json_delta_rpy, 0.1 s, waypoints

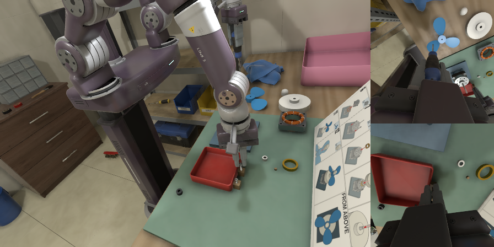R 457 -173 62, 0 0 -100, 93 37 0, 8. L 352 243 256, 0 0 -100, 77 -63 0, 29. Base. Camera 584 -545 497, -49 66 -57, 87 43 -24

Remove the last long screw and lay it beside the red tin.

{"right": {"position": {"x": -1.0, "y": 1.2, "z": 1.1}, "rotation": {"roll": 0.0, "pitch": -0.1, "yaw": 0.8}, "grip": 0.00}, "left": {"position": {"x": 0.2, "y": 0.2, "z": 0.1}, "rotation": {"roll": 0.1, "pitch": 0.4, "yaw": -0.3}, "grip": 0.00}, "base": {"forward": 0.0, "left": 0.5, "turn_left": 0.0}}
